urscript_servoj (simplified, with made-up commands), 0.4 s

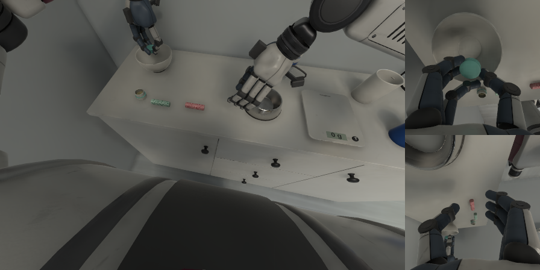R joints 112 38 98 109 -77 -74 -108, 555 -36 105, -5 44 -90, -100 1 5, 50, tips 0 -35 145, 23 33 147, 0 33 146, -23 33 147. L joints 121 39 86 70 -88 -95 100, 724 312 101, 2 7 -100, -35 -93 -7, 30, tips 0 20 143, 23 -23 147, 0 -28 147, -23 11 137. Torso joints 93. Camera 244 13 405, 45 9 -89, 20 -98 0
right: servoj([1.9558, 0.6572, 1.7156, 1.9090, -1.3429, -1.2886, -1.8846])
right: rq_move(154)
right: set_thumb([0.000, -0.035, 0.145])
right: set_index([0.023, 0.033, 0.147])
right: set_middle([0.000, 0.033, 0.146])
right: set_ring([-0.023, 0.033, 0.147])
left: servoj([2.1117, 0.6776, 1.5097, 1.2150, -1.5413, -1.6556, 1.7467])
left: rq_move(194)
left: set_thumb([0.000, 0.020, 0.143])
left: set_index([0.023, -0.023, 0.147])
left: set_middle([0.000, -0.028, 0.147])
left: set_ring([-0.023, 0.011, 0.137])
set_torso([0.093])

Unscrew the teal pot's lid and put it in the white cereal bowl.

right: servoj([1.9524, 0.6575, 1.7142, 1.9075, -1.3428, -1.2871, -1.8871])
left: servoj([2.1084, 0.6140, 1.4917, 1.1007, -1.5519, -1.6382, 1.6959])
left: rq_move(225)
left: set_thumb([0.000, -0.006, 0.131])
left: set_index([0.023, 0.001, 0.138])
left: set_middle([0.000, -0.002, 0.139])
left: set_ring([-0.023, 0.009, 0.139])
